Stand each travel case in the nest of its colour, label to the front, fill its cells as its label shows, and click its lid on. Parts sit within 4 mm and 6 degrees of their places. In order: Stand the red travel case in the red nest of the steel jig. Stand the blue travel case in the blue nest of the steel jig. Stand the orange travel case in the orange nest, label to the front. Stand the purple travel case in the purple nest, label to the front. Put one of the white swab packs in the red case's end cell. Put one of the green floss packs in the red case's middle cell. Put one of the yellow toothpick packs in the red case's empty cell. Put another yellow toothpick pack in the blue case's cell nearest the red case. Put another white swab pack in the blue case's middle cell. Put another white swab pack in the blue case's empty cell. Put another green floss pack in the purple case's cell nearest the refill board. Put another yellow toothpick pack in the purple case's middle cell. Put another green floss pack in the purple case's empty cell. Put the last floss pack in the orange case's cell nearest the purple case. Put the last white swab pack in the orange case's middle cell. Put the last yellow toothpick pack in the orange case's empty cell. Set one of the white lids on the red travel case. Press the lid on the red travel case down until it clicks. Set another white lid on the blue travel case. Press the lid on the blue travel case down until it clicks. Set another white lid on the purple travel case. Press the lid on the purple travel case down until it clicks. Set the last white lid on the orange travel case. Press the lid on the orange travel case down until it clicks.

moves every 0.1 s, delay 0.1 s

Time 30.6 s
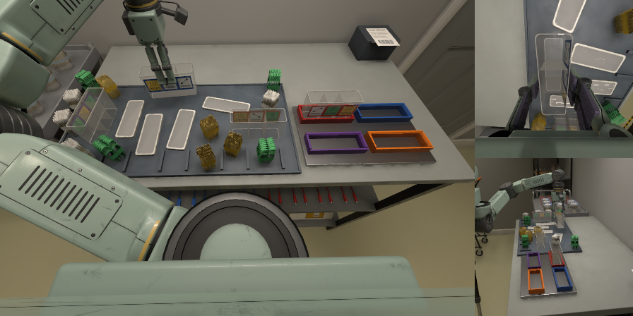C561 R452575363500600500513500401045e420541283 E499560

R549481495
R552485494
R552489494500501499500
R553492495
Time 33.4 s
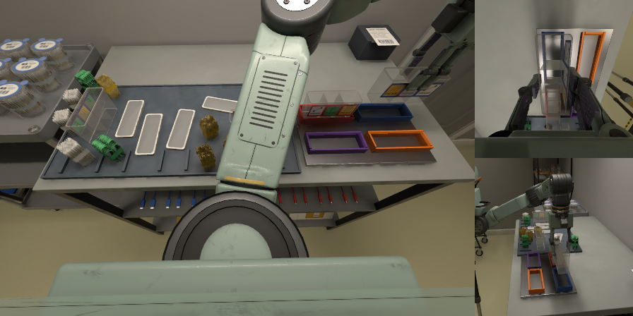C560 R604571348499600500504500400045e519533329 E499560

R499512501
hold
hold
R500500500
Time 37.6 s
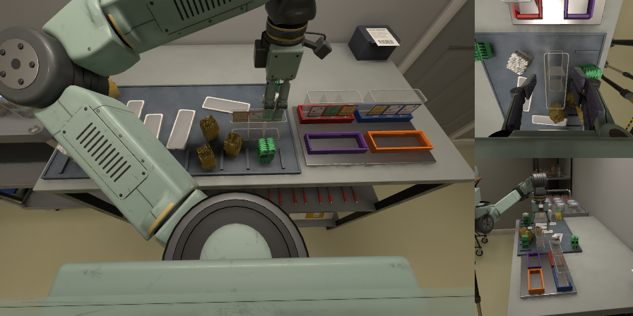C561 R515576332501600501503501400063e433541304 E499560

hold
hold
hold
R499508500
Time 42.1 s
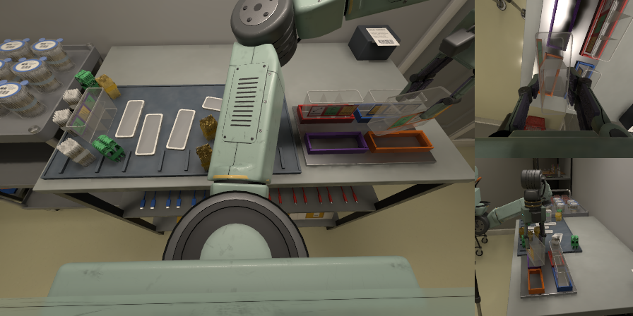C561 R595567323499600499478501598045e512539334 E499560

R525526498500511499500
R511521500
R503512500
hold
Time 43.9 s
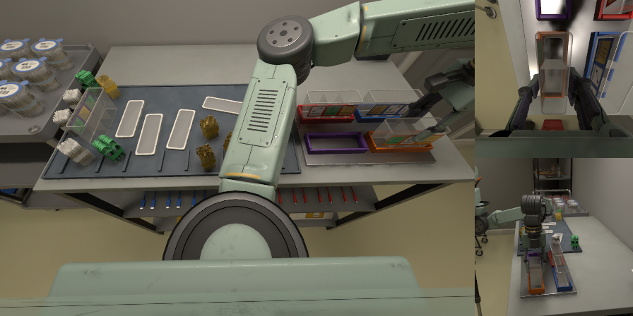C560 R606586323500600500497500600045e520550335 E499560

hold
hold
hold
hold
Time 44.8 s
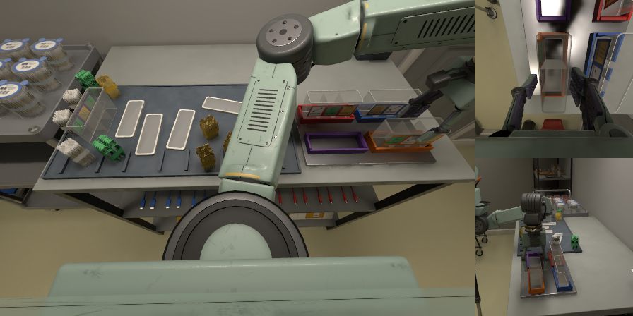C561 R606584323500600500497500600060e520548335 E499560

R456480505500492500500
R448489506500485500500
R446496506500478501500e443488500
R448499505499472501500e442480493
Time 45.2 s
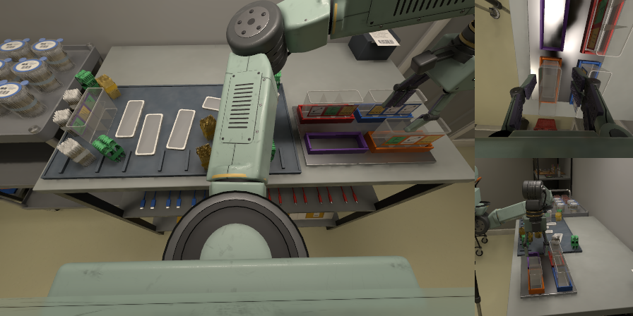C560 R589576325501600500484500599063e504545336 E499560

R451500505499468501500e445482489
R456500505500467500500
R458500505500467500500
R457500505499467501500
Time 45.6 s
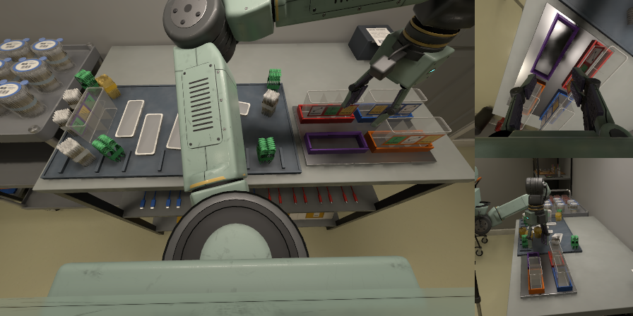C561 R568575327501600501443500582063e481538332 E499560

R457500505499467501500
R459500504500467500500e460499483
R458500504500467500500e461501482
R458500505499468501500e462498478
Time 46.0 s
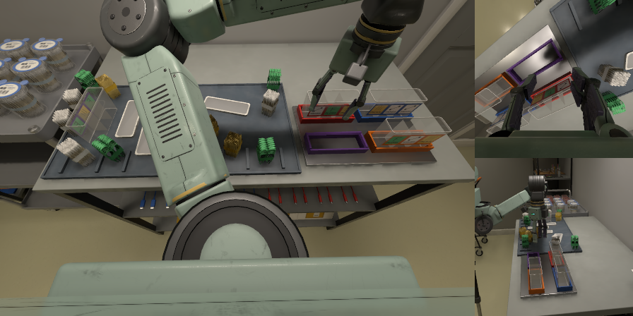C561 R550575329501600501411500545063e462537325 E499560

R459501505499468501500
R459500504500468500500
R458500504500468500500
R459500505500468501500
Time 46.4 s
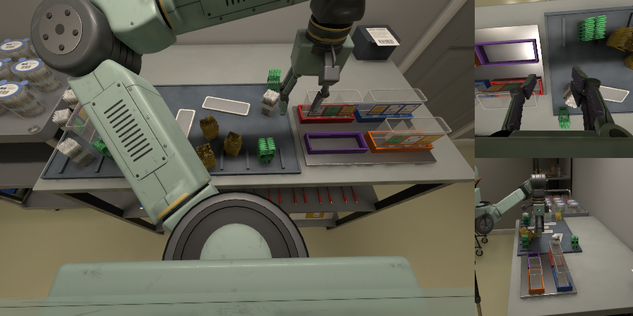C561 R531575331501600500400501497063e445536314 E499560

R459500505499468501500
R459500505499468501500
R459500504500468500500e477494463
R458500505500467500500
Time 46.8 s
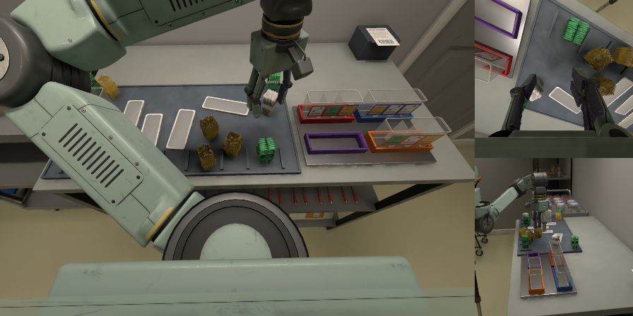C560 R513575333500600500413500451063e432535299 E499560

R458500505500468501500
R458500505500468501500
R459500504500468501500
R459500504500468500500
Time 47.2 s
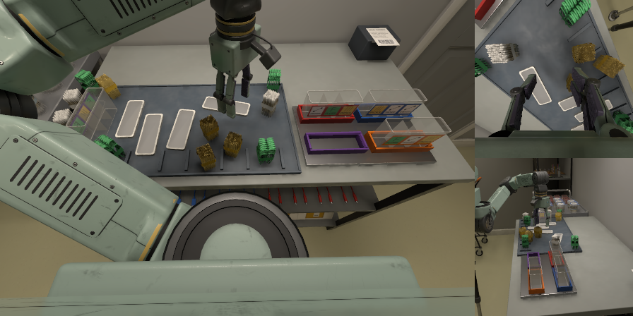C561 R495575334500600500447500415063e423533283 E499560

R458500505500467500500
R458500505500467501500e492500473
R458500505500467501500e491509480
R459500504500468500500e490514484
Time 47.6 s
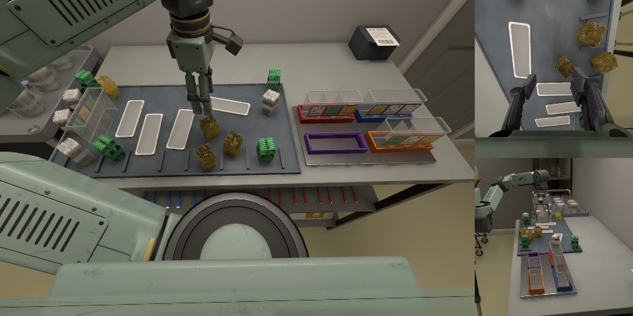C560 R477575336500600500494500400063e419533269 E499560

R459500505500468500500
R459500504500468501500
R458500505500468501500
R458500505500468501500e498502487
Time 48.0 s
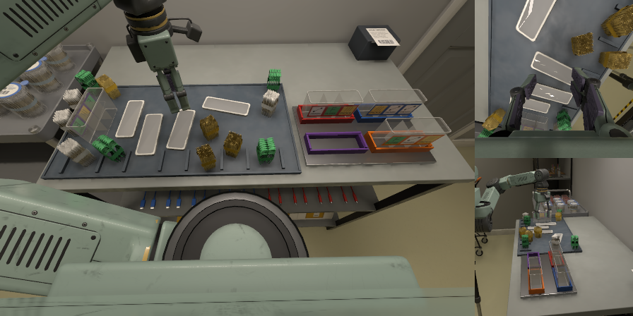C560 R459576338501600500542500409063e416536261 E499560

R458500504500467501500e497505490
R458500504500467501500e497505492
R459500505500468500500
R457501505500468500500
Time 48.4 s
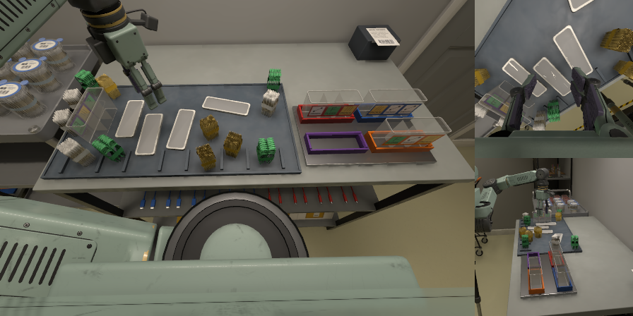C561 R441575340500600500580500440063e415537256 E499560

R455501505500469501500
R451501505500470501500
R447501506500474501500
R447502506501481501500
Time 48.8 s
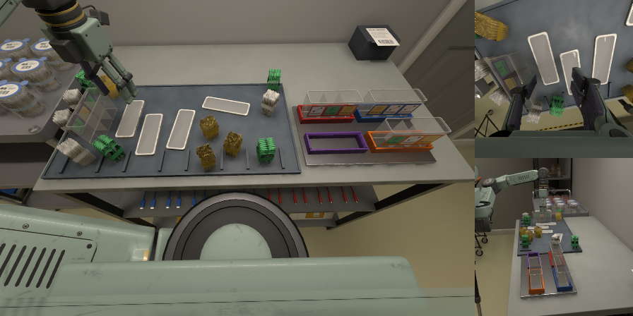C560 R420576342501600499599499483063e415536254 E499560

R454503505501488501500
R466504504
R482503503500500501500
R493502502
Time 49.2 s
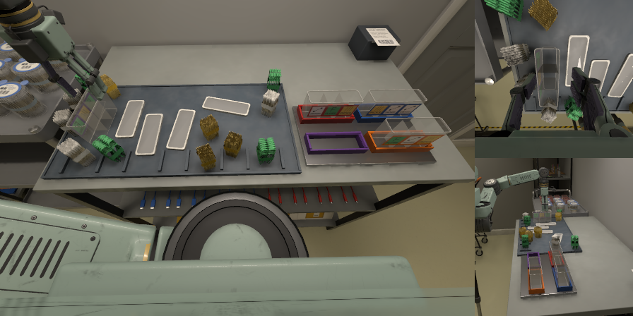C560 R401577344501600500600499503063e415537257 E499560

R499500501
hold
hold
R501508499
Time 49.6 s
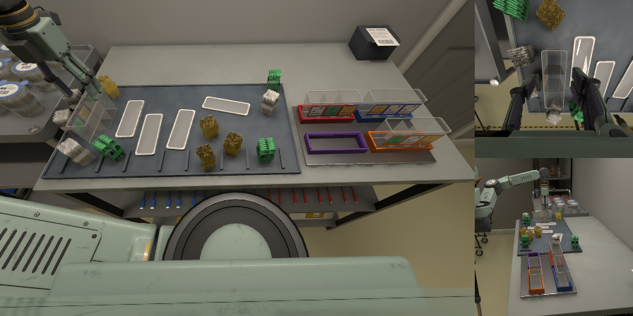C561 R399577344500600500600500503063e415538258 E499560

R501515498
R501519499
R500518499
R500514500
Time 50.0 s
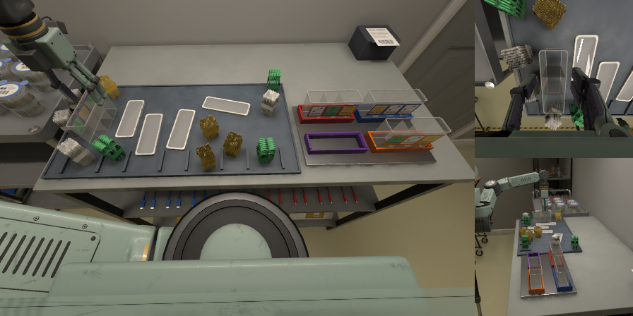C561 R400583343500600500600500503063e414540256 E499560

R500508500500500500480
R501503500
hold
R500500500
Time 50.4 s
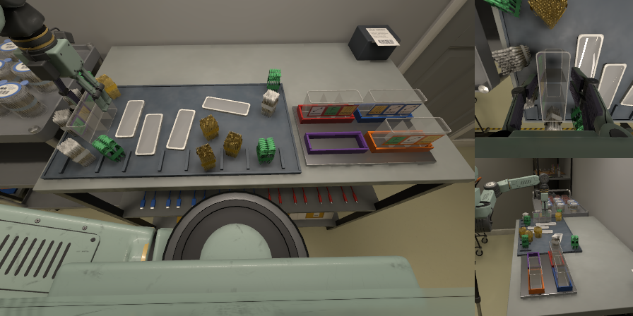C561 R400587343500600500600500503056e413542256 E499560

hold
hold
R500498500
R500491500
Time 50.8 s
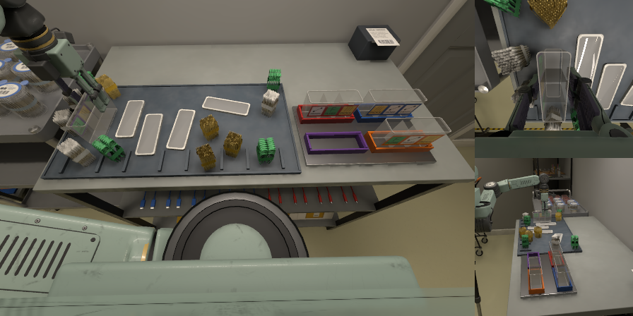C561 R400587343500600500600500503045e413542256 E499560

R501480500
R503466500
R508456499e506486507
R521456497500504500500e504491505
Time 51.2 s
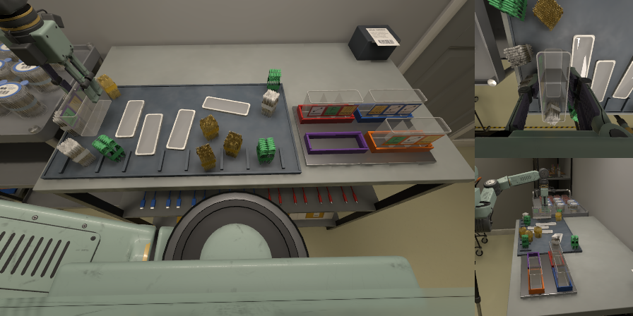C561 R401576343500600500600500503045e415538257 E499560

R534464495500511500500e502497503
R542478494500520500500e500501500
R543490493499527500500
R540497494499531500500
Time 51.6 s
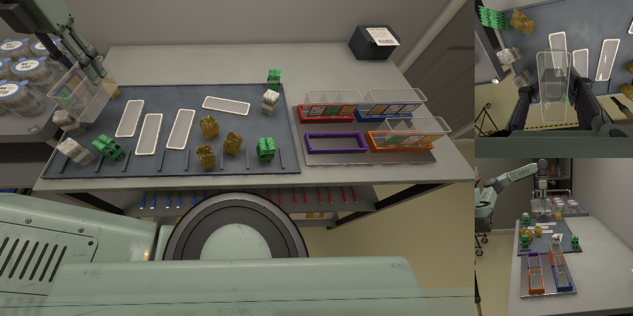C561 R415563341499600500598501481045e416536258 E499560

R536500495500533499500e499502499
R533502495500533499500e501496497
R532501495499533499500e502495499
R532500495499533499500e500501504
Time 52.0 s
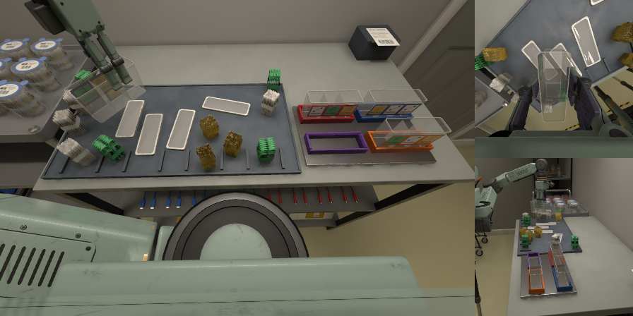C561 R431563339499600500578501438045e416536257 E499560

R532500495500532499500e498506507
R532500495500532500500e499503506
R532500496500533500500e500502509
R531500496499532499500e502497507
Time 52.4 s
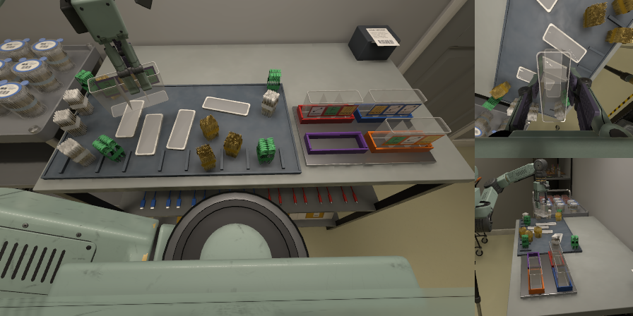C560 R445562337499600500540501408045e416536258 E499560

R532500495499532499500e504493505
R532500495500531500500e503497509
R532500495500532500500e500506515
R531500496500532499500e500506517
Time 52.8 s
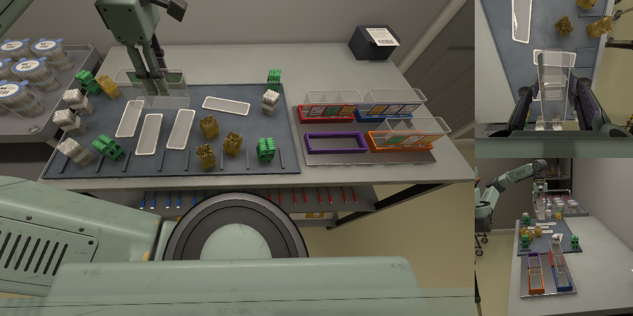C560 R458562335499600500493500400045e417535262 E499560

R531500496499532499500e504495511
R531500495499531500500e505494512
R532500495500532500500e504501519
R532500496500532499500e503507524
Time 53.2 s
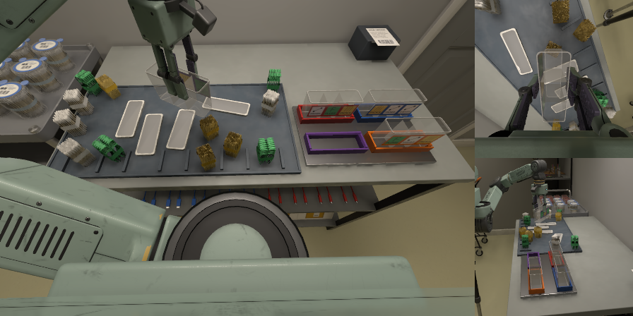C560 R472562333499600500447500415045e418534268 E499560

R532500495500533499500e505508527
R531500495500532500500e508499521
R531500496500532500500e510491516
R532500495499532500500e511495521
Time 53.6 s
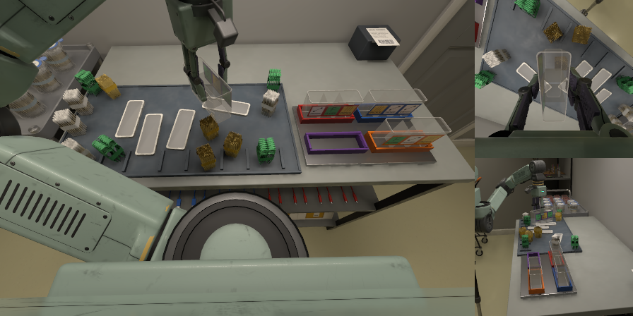C561 R486562331499600500413500450045e420536278 E499560

R531500495499531499500e511503527
R532500496500532499500
R531500496500531500500
R532500495500532500500e517503530
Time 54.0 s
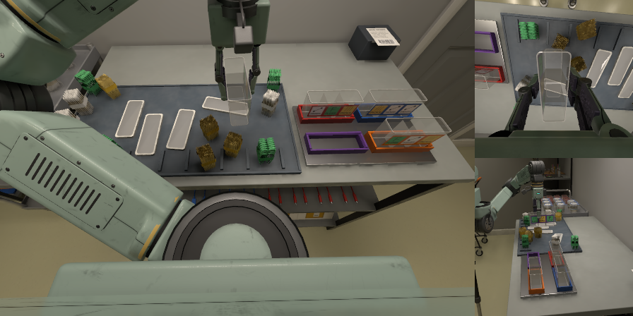C561 R500562329500600500400500496045e425536289 E499560

R531500495500532499500e516493519
R531500495500532499500e518492518
R531501495500531500500e520499525
R531502496500531500500e523505530
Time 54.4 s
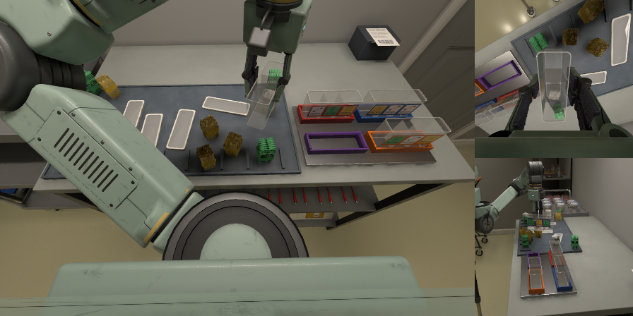C560 R514562327500600500410500544045e433534300 E499560

R531501496500532499500e524507530
R531501495500532499500e526508529
R532502495500531500500e529507528
R533504495500531500500e531507527
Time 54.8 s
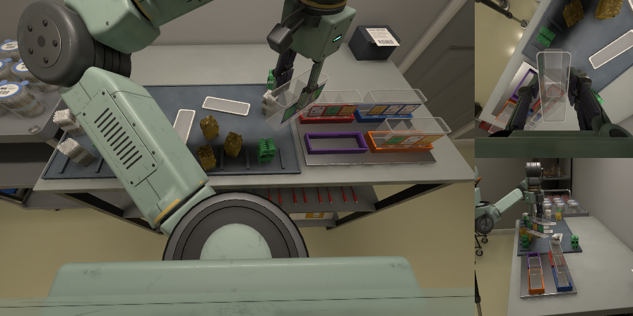C560 R527563325500600500441500581045e443537313 E499560

R534505495500532500500e533508526
R540508495500531499500e539508527
R545512494500527499500e542507525
R546520493500519500500e542506521
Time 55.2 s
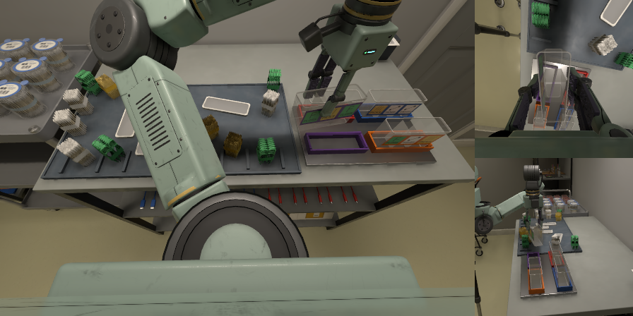C561 R544566323500600500483500599045e458540325 E499560

R540526494500509500500e534506515
R526525496500503499500
R511520498
R503512500
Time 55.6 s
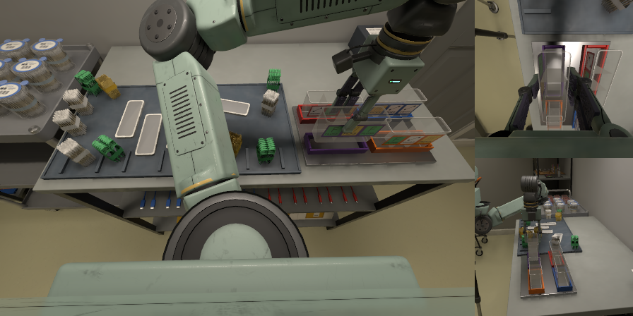C561 R558576321500600500497500600045e473542332 E499560

hold
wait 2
R500500500
R500501500
R500505501
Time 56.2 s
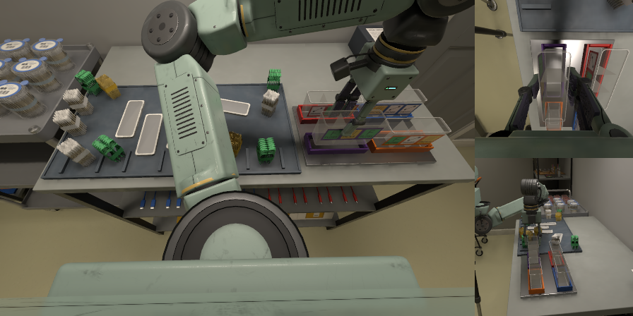C561 R558578321500600500497500600045e473544332 E499560

R501510501
R501513501
R500514500
R499513500
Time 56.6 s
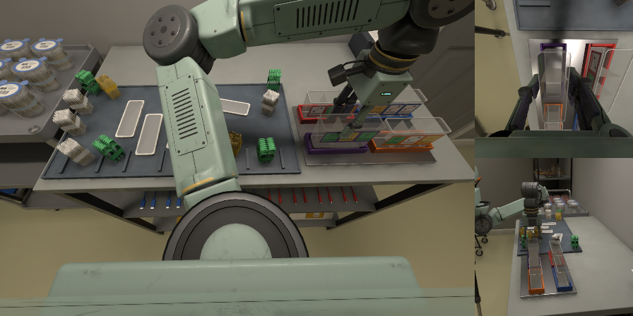C561 R559582322500600500496500600045e473546333 E499560

R500510500
R500505500
hold
hold
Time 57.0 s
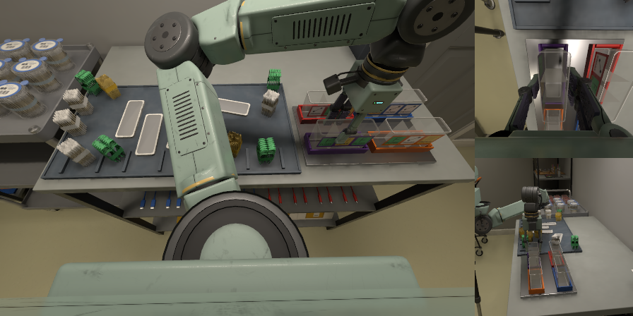C560 R559586322500600500496500600045e472548334 E499560

R500501500500500500515
hold
hold
hold
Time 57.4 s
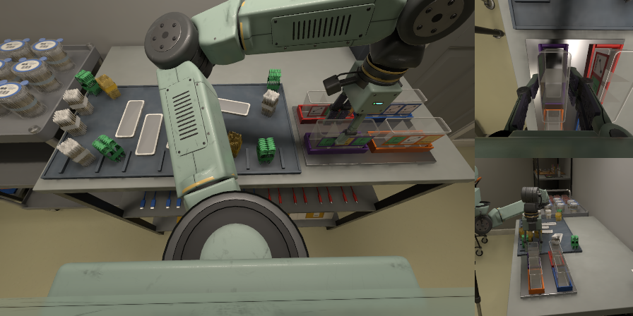C561 R559586321500600500496500600051e472548334 E499560

hold
hold
R500495501
R500486500
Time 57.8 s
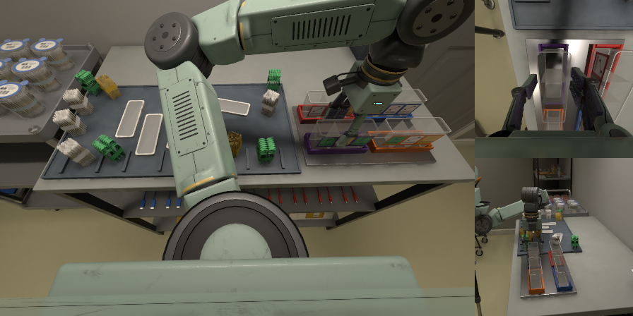C561 R559586322500600500496500600060e472548334 E499560

R496480503500498500495
R489478509500493500500
R484482513500485500500
R484491513500476500500
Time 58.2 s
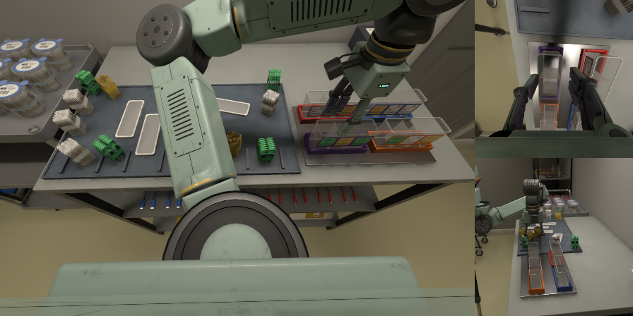C561 R556578324501600500489500599055e471545332 E499560

R484498513500470501500e481487488
R486501512500468501500e482486487
R487500511500468500500
R487500510500469500500
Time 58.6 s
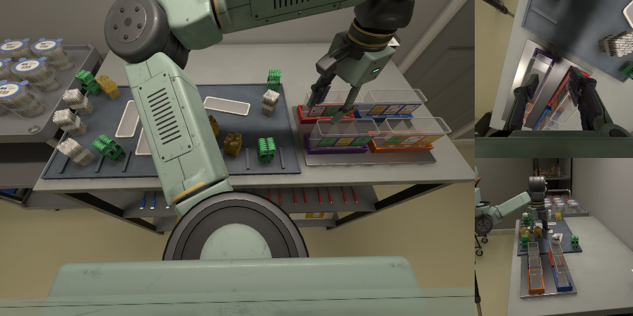C560 R549576329500600500447500585055e463540327 E499560

R486500510500469500500
R486500511500469500500
R487500511500469500500
R486500511500468500500e488486485
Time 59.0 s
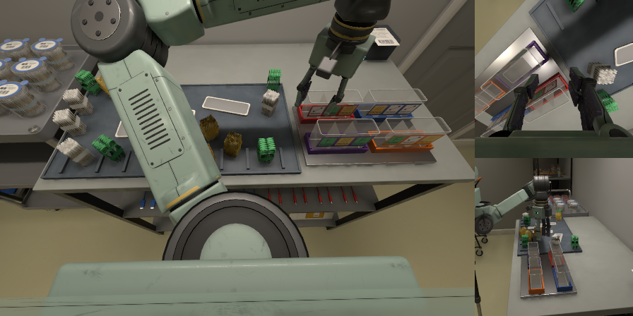C561 R543576334500600500414500552055e457536322 E499560

R486500511501468500500e489488486
R487500510500469500500e491502495
R487500511500468500500e491504496
R487500511500468500500
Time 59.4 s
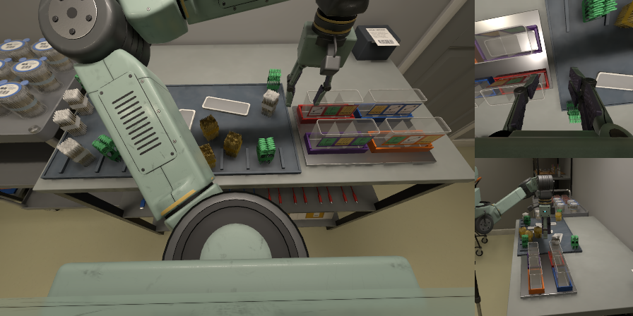C560 R537576338500600500400500507055e452533317 E499560

R486500511500468500500e491499493
R486500511500468500500e492505497
R486501511500468500500e492502495
R487501511500469501500e493496492
